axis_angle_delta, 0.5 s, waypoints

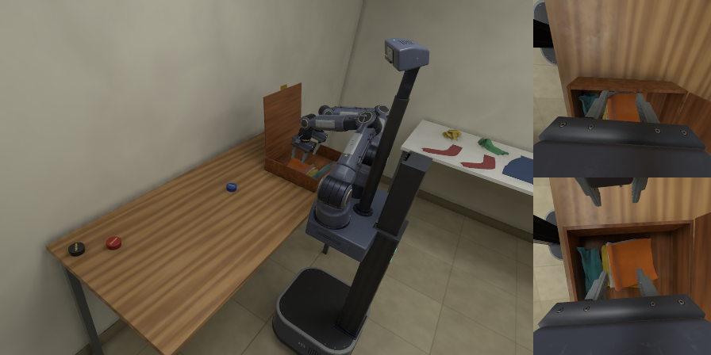R 392 -252 173, 10 26 -96, 99 1 11, 51. L 393 -120 171, 11 -1 -99, 99 1 11, 50. Base. Camera -243 1234 1006, 43 -72 -55, -81 -57 11

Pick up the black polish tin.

right position: 0.0 -0.1 0.0
left position: 0.0 -0.1 0.0
base: 1.1 10.5 -0.1
